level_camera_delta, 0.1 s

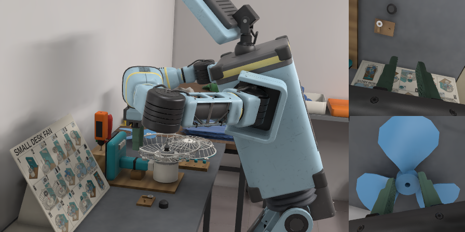R -141 676 2242, 0 100 0, 40 0 -92, 38. L -90 502 1513, 0 100 0, -20 0 -98, 32. Base. Camera 734, 1 26 97, 100 -5 0

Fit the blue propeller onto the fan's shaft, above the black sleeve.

R514471461500507500488 L500500500
